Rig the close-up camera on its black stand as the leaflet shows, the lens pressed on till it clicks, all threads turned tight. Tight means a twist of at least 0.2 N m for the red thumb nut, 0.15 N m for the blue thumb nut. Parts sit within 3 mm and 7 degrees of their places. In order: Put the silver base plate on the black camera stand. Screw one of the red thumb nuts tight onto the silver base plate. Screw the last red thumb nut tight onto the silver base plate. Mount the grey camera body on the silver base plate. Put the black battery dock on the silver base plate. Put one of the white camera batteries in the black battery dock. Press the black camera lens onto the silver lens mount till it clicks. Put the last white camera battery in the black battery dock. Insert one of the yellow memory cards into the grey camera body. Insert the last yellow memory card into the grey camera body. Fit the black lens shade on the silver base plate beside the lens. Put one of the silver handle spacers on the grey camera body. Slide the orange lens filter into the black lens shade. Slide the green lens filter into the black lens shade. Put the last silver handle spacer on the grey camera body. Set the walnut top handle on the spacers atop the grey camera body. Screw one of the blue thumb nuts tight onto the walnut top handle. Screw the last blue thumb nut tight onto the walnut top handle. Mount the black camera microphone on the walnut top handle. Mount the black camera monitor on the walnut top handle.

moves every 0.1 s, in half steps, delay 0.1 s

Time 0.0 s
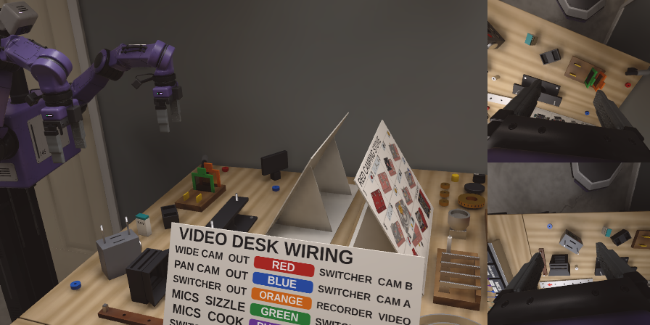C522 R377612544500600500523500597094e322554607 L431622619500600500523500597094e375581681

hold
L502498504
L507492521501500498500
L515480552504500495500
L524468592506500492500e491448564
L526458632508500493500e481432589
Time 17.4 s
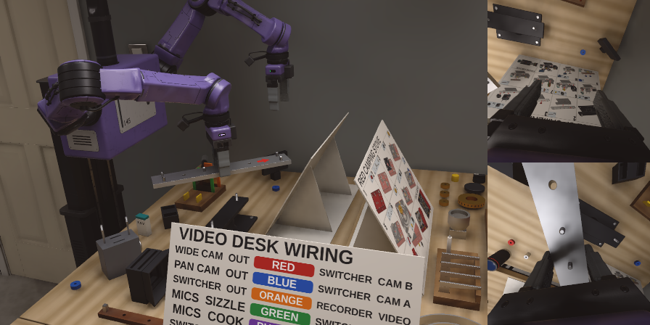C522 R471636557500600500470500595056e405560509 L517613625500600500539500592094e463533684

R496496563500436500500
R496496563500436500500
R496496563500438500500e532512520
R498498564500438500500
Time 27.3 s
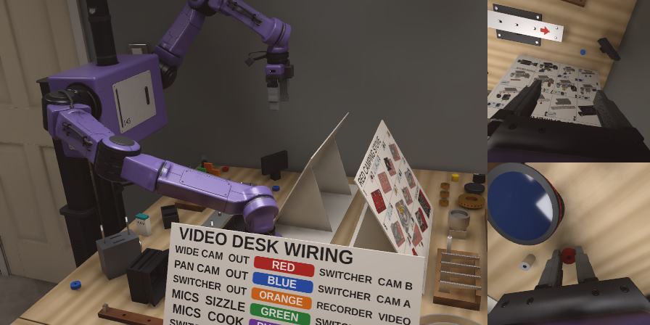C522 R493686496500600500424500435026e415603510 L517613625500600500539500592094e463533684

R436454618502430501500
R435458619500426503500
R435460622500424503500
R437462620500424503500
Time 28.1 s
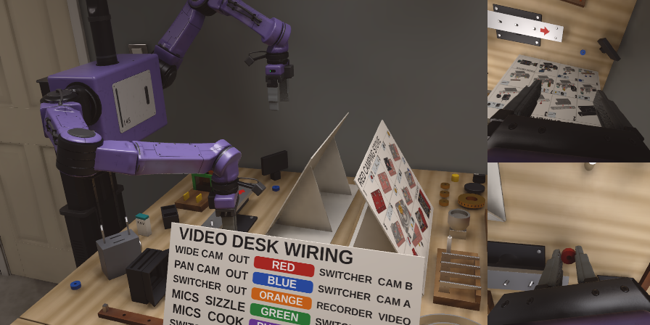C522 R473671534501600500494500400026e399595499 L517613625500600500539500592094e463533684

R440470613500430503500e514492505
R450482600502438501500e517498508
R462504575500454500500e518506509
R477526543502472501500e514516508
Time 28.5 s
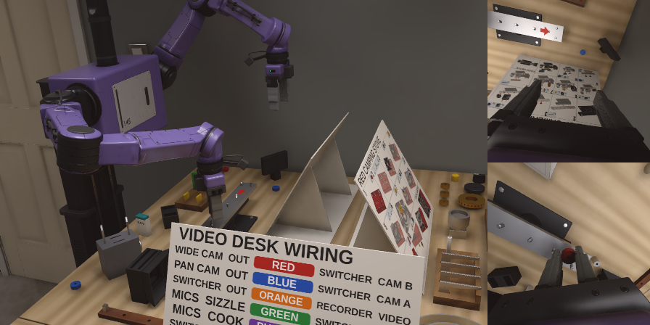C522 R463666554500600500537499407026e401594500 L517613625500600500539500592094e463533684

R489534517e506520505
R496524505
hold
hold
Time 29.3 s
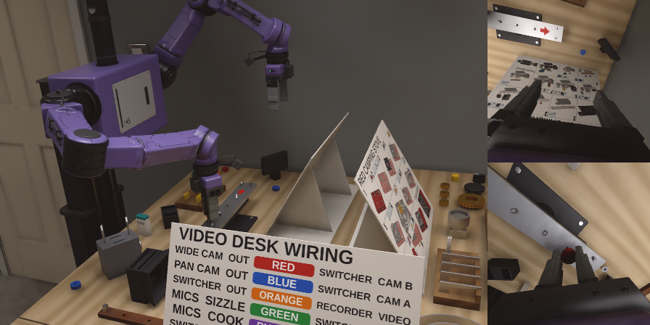C522 R461671558500600500545500411026e403596501 L517613625500600500539500592094e463533684

R500520500
R500518500
R500516500
hold
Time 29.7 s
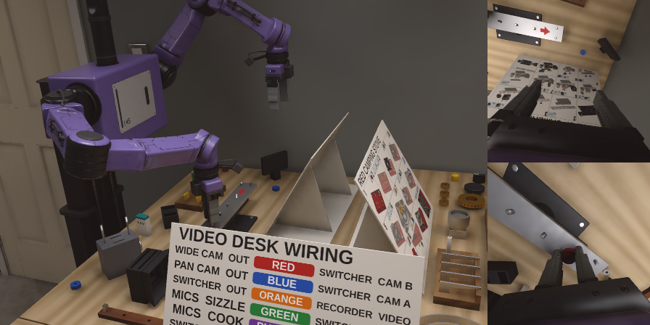C522 R461674558500600500545500411026e403598501 L517613625500600500539500592094e463533684

hold
hold
R500504500500548500500e500500500
R500504500501598498500
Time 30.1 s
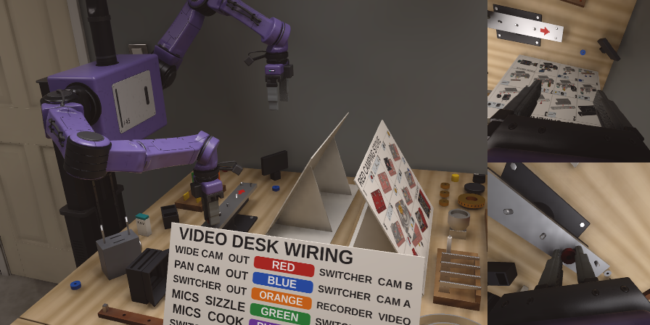C522 R461675558500600499545499411026e403598501 L517613625500600500539500592094e463533684

R500504500501638498500e503488500
R500504500501648498500
R500504500502650501500e504488501
R499504502502652501500
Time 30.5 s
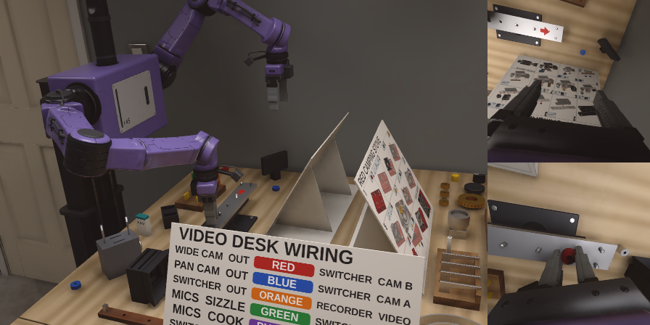C522 R461675558501600499474500404026e404595502 L517613625500600500539500592094e463533684

R499504502503652500500e505492504
R499502502501652498500
R500502503501652498500e503488500
R500502503501652498500 Le500504503
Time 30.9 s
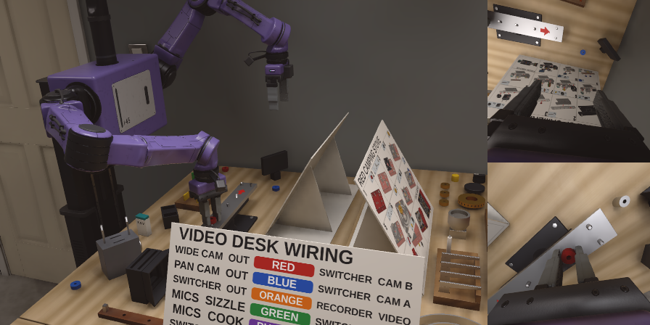C522 R461675558500600499409500458026e405592502 L517613625500600500539500592094e463533684

R500502503501652498500e504486501
R500502503501652498500e502486504
R500502503501652498500
R502502501501652498500e506488505
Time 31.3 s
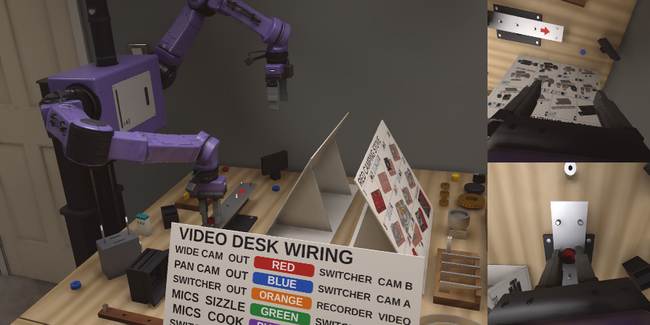C522 R460675558500600499405500532026e405590502 L516613625500600500539500592094e463534685

R502502501501652498500
R502502501501652498500e505484504
R502502501501652498500
R502502501500652500500e508486506
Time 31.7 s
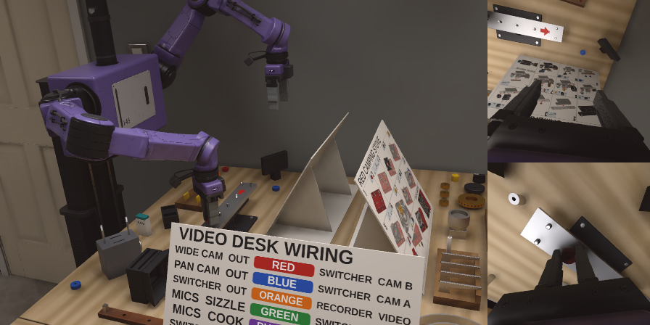C522 R460675558500600500473500596026e407587503 L516613625500600500539500592094e463533685

R503502500500652500500
R503502500500652500500e506484505
R503502500500652500500
R503502500500652500500e506480505
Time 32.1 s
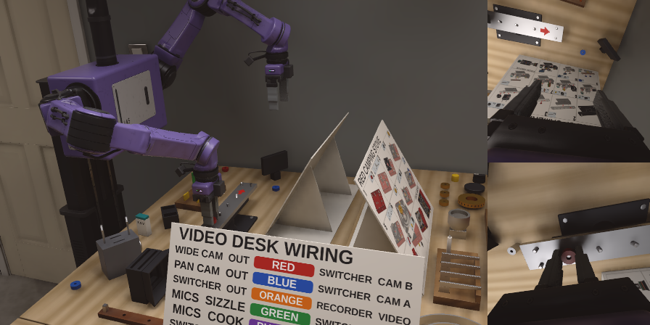C522 R460675558500600500547500588026e408584504 L516613625500600500539500592094e463533685

R501502498500650500500
R501502498500642500500e507480508
R501502498500602500500
R501502498500558500500
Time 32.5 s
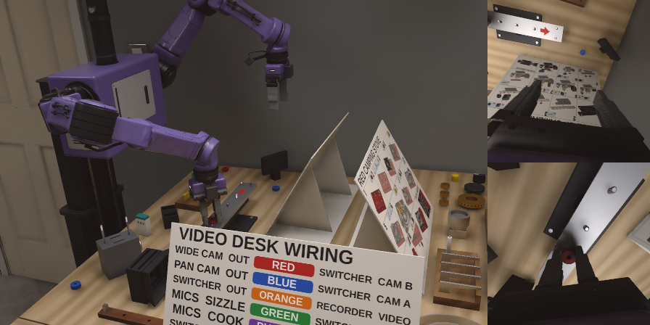C522 R460675558500600500599500513026e409580505 L517613625500600500539500592094e463533685

hold
hold
hold
hold
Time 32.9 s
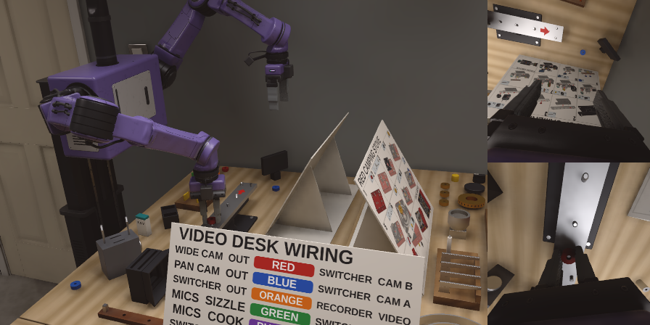C522 R460675558500600500600500497026e409579506 L517613625500600500539500592094e463533685

R501502498500450500510e495510494
R500500497500400500500
R500500500500360500500e492522491
R498500499498348499500e489524489
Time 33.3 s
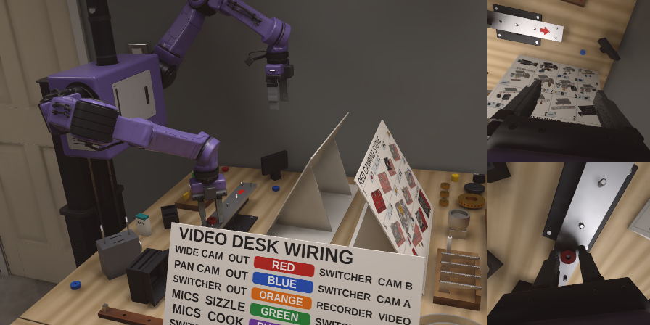C522 R461675558500600500596500529036e409580505 L517613625500600500539500592094e463533685

R499500502498346499500e489526489
R500500500500344500500e491526493
R500500500500346500500
R500500500500346500500e492520494
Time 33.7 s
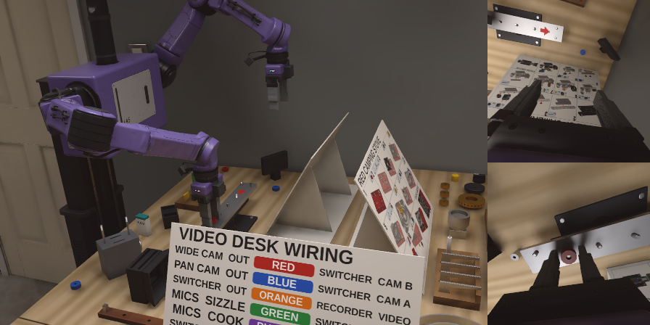C522 R460675558500600500528500596036e407585503 L517613625500600500539500592094e463534685

R500498500498346499500e494518495
R500500500497346500500e495524494
R500502500497346500500
R500500500500346500500e495520496
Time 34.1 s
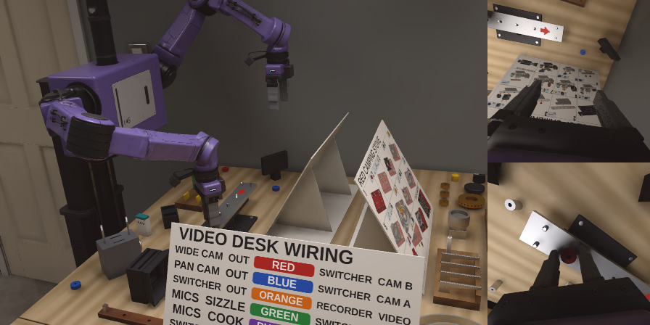C522 R460675558500600500453500588036e406588503 L517613625500600500539500592094e463533685

R500500500500344500500e492518497
R500500500500344500500
R500498500500344500500e492522497
R500500500500346500500
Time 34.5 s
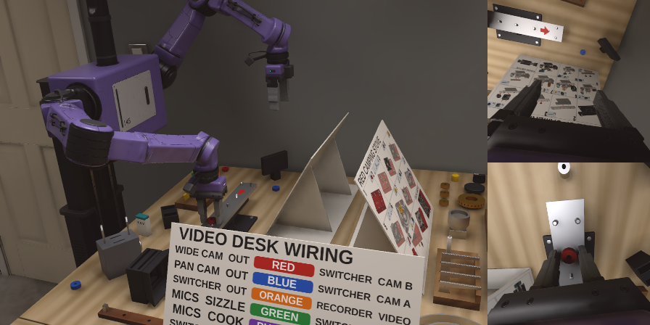C522 R461675558500600500402500518036e405591502 L517613625500600500539500592094e463533685

R500500500500346500500e492522497
R500500500498346499500
R500500500498346499500e492518497
R500500500498346499500
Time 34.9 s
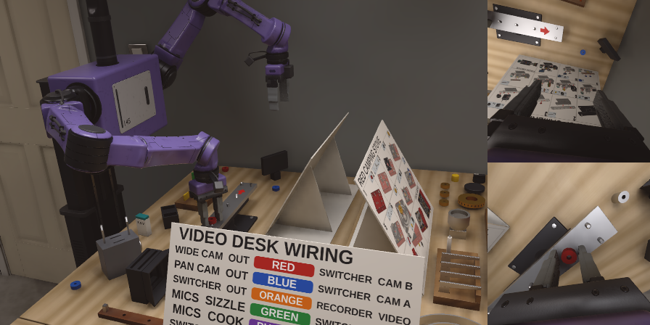C522 R461675558500600500432500427036e404594502 L517613625500600500539500592094e463533685

R500500500500346500500e492518497
R500500500500346500500
R499500502500346500500e491522498
R500500500500346500500
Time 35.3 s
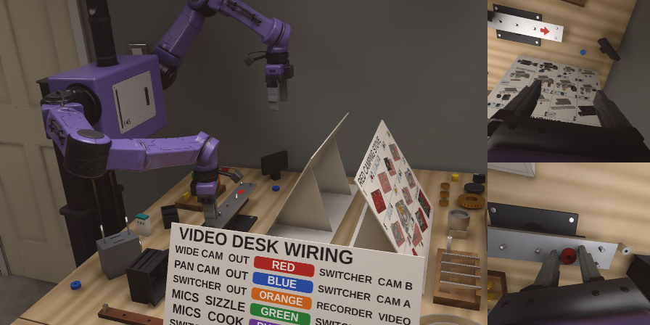C522 R461675558500600500513500401036e403597501 L517613625500600500539500592094e463534685

R498500499500346500500e493518499
R500500500500354500500
R500500500500394500500
R500500500500442500500
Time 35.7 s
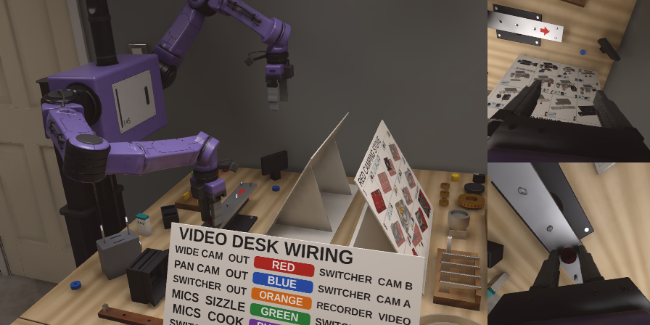C522 R461675558500600500582500443036e402599501 L517613625500600500539500592094e463533685

hold
hold
hold
hold
R500500500500550500464e500500500
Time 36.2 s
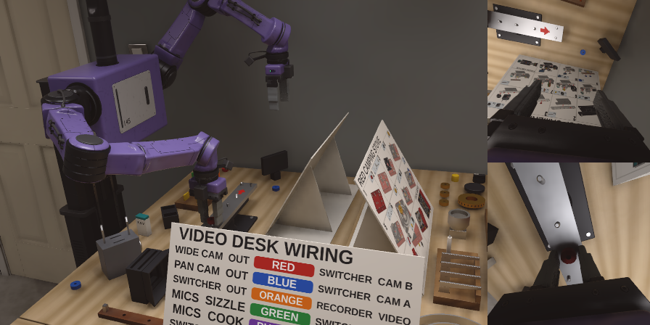C522 R460675558500600500587500450036e402599501 L517613625500600500539500592094e463533685

R500498500500600500500
R500498500500640500500e503490500
R500498500500652500500
R500500500500654500500e504488501
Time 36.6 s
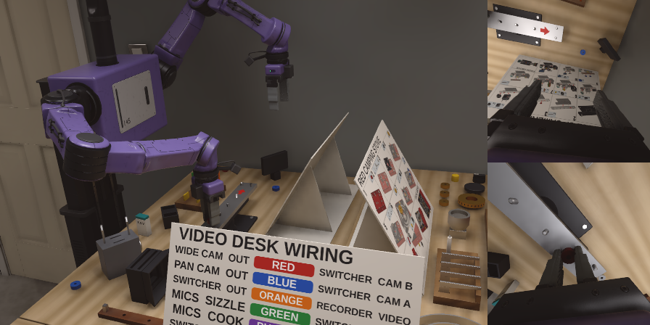C522 R460675558500600500539500408024e403598501 L517613625500600500539500592094e463534685

R500500500500654500500
R500500500500654500500e503486500
R500500500500654500500
R500500500500656500500e503486500
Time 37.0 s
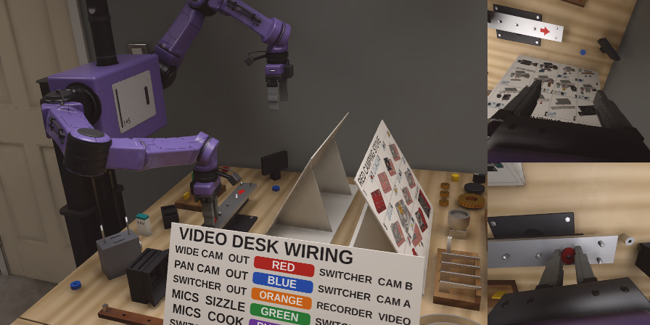C522 R460675558500600500463500407024e403596501 L517613625500600500539500592094e463533685

R500500500500656500500
R500500500500656500500e503486500
R500500500500654500500
R500500500500654500500e503486500
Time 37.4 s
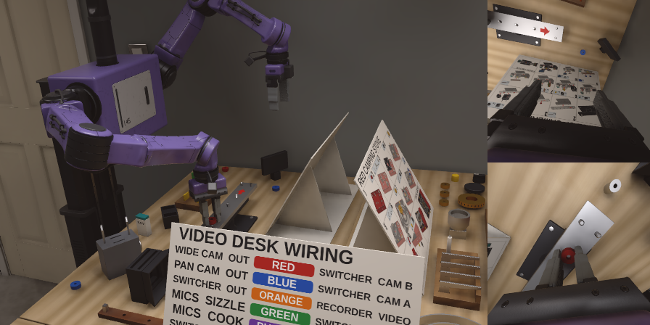C522 R460675558500600500402500481024e405592502 L517613625500600500539500592094e463533685

R500500500500654500500
R500500500500656500500e506484502
R500500500500656500500
R500500500500656500500e506488502
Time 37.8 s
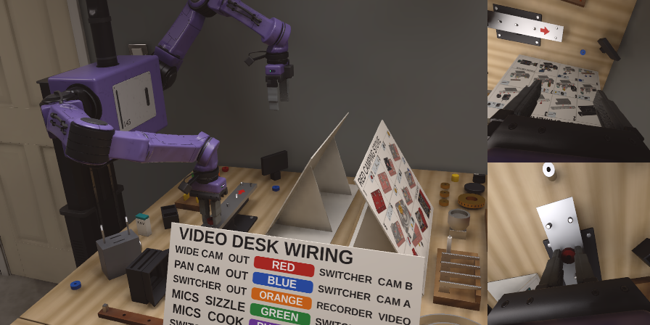C522 R460675558500600500424500565024e406589502 L517613625500600500539500592094e463534685

R500500500500654500500
R500500500501654498500e502482501
R500500500501654498500e505478504
R500500500500656500500e505480504
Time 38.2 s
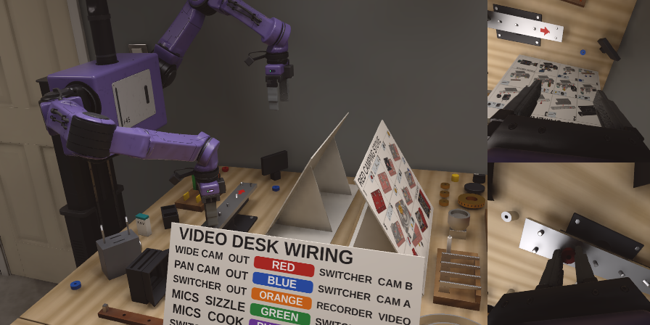C522 R460675558500600500491500600024e407587503 L517613625500600500539500592094e463533685

R500500500500656500500
R500500500500656500500e506480505
R500500500500654500500
R500500500500654500500e507478508
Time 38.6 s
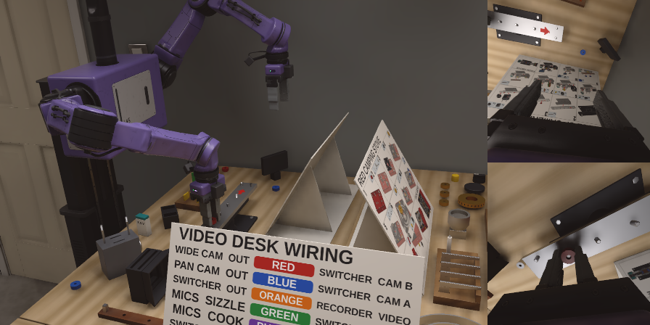C522 R460675558500600500572500569024e408583504 L517613625500600500539500592094e463533685

R500500500500646500500e507478508
R500500500500606500500
R500500500500558500500
hold
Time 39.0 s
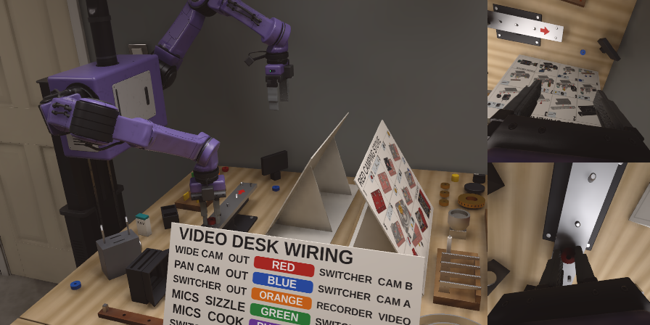C522 R460675558500600500600500498024e409580505 L517613625500600500539500592094e463533685

hold
hold
R500500500500450500512e495510494
R500500500500400500500
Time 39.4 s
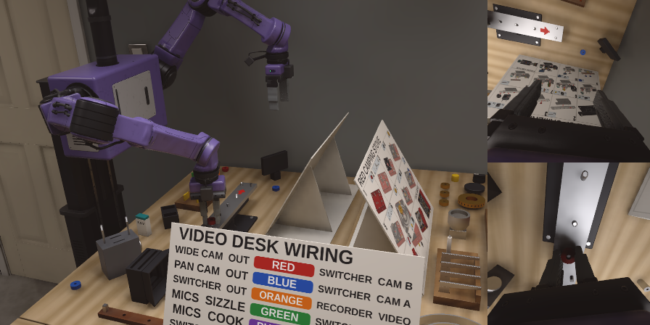C522 R460675558500600500600500497024e409580505 L517613625500600500539500592094e463533685

R500500500500360500500e492524491
R500500500498348499500
R500498500500346500500e491526493
R500498500500346500500
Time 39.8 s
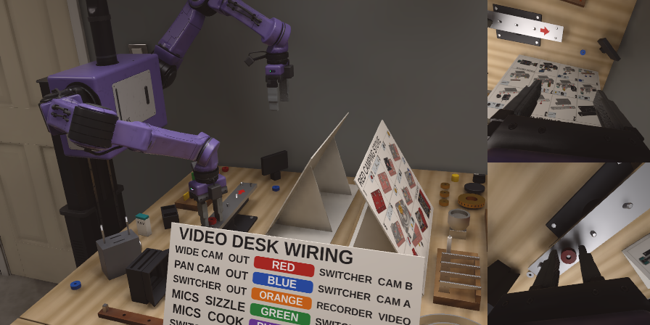C522 R460675558500600500567500574036e408583504 L517613625500600500539500592094e463533685

R500500500500346500500e492528494
R500500500500346500500
R500500500500344500500e494526495
R500500500498344499500
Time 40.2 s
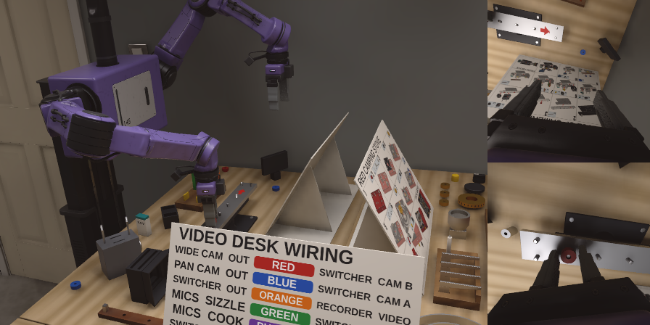C522 R461675558500600500496500600036e407586503 L517613625500600500539500592094e463534685

R500500500498346499500e494522495
R499500502498346499500
R500500500500346500500e494522498
R500500500500344500500
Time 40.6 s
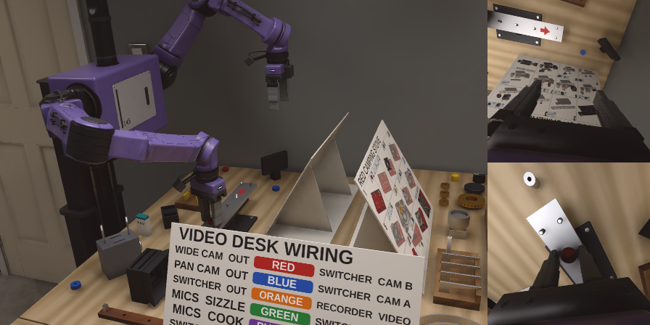C522 R460675558500600500413500550036e405590502 L517613625500600500539500592094e463533685

R498500499500346500500e492520497
R498500499498346499500e492518497
R500500500498346499500
R500500500498344499500e492518497
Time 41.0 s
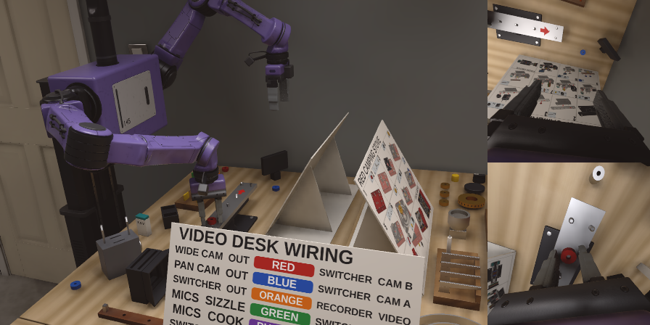C522 R460675558500600500403500475036e404593502 L517613625500600500539500592094e463533685

R500500500500344500500
R500500500500346500500e493524499
R500500500500346500500
R500500500500346500500e493522499
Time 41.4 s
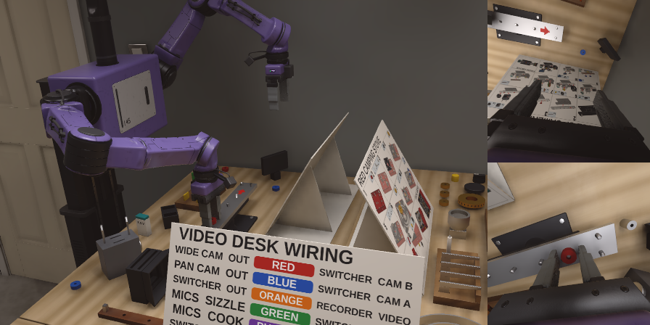C522 R460675558500600500469500405036e403596501 L517613625500600500539500592094e463533685

R500500500500344500500
R500500500498344499500e496516499
R500500500498346499500
R499500502500354500500e496514499
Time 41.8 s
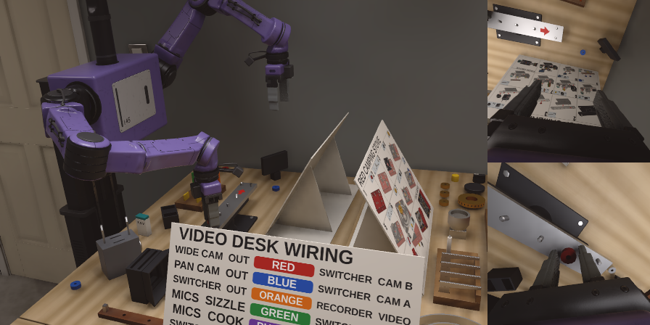C522 R460675558500600500555500416036e403599501 L517613625500600500539500592094e463533685

R500498500500396500500
R500500500500442500500
hold
hold
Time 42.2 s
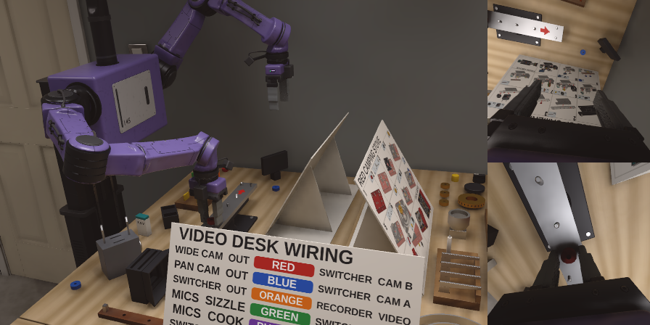C522 R460675558500600500587500450036e402600501 L517613625500600500539500592094e463533685

hold
hold
R500500500500550500464e500500500
R500500500500600500500
R500500500500640500500e504490501
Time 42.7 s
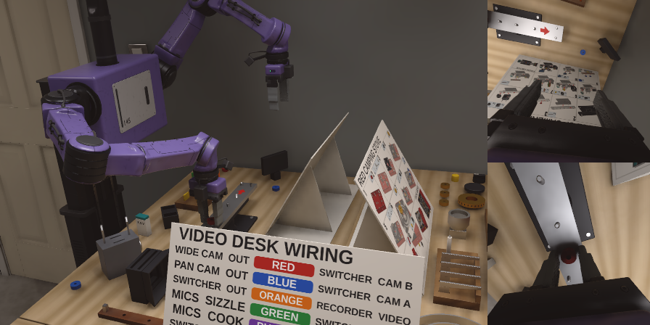C522 R460675558500600500580500440026e402600501 L517613625500600500539500592094e463533685

R500500500500652500500
R500500500500654500500e503488500
R500502500500654500500
R500502500501654498500e504486501
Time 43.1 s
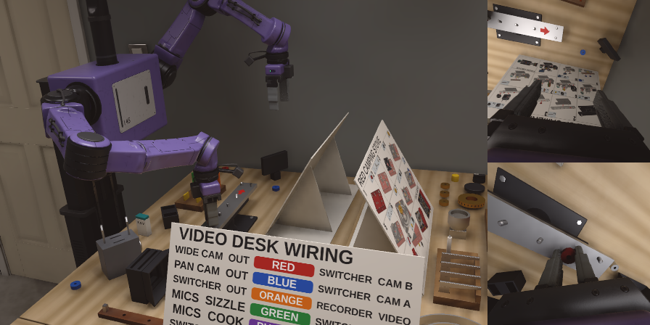C522 R460675558500600500518500402026e403598501 L517613625500600500539500592094e463533685

R500502500501654498500
R500502500501656498500e503486500
R500502500502656501500
R500502500502656501500e503486500
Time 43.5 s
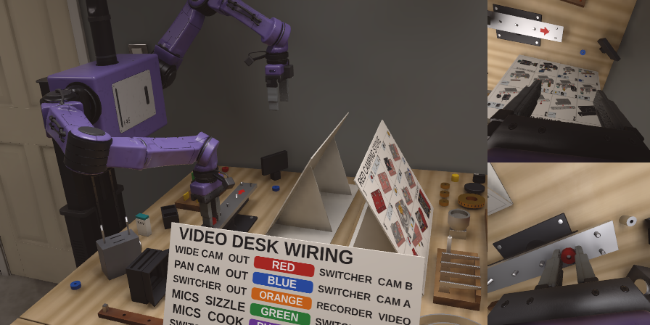C522 R460675558500600499427500432026e404594502 L517613625500600500539500592094e463533685

R500502500501654498500e503486500
R500502500501654498500 Le500500500
R500502500501654498500e504484501
R500502500501654498500e506484502
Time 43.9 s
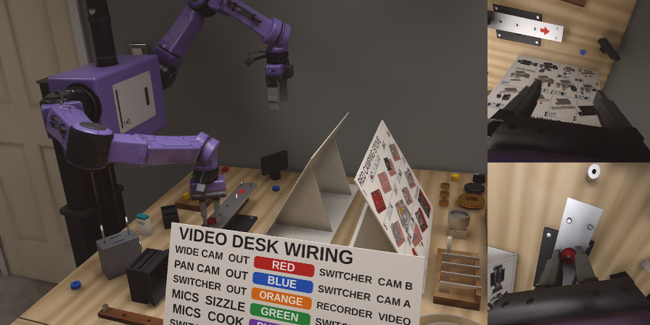C522 R460675558500600500400500503026e405592502 L517613625500600500539500592094e463534685

R500502500500654500500e506488502
R500502500500656500500
R500502500500656500500e504484501
R500502500500656500500
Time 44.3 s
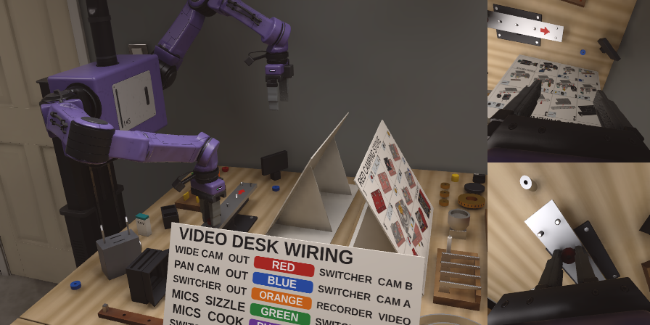C522 R460675558500600500449500586026e406588503 L517613625500600500539500592094e463533685

R500502500500654500500e506486505
R500502500500654500500
R500502500500654500500e505480504
R500502500500654500500e506480505
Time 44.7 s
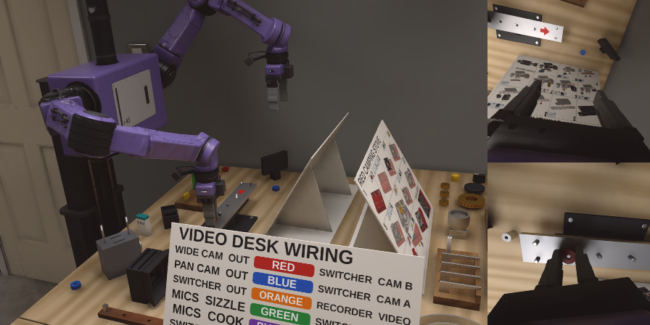C522 R460675558500600500534500594026e407585504 L517613625500600500539500592094e463533685

R500502500500654500500
R500502500500654500500e506478505
R500502500500648500500
R500502500500606500500
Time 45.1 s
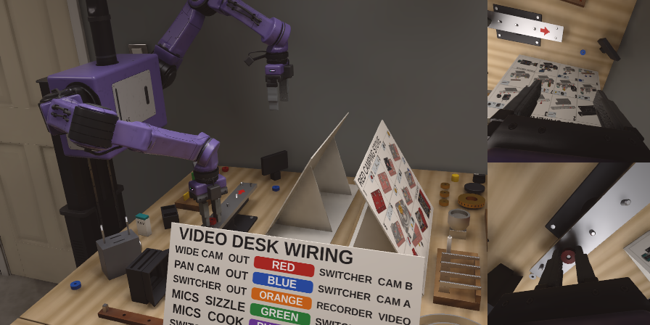C522 R460675558500600500590500543026e409582504 L517613625500600500539500592094e463533685

R500502500500558500500
hold
hold
hold
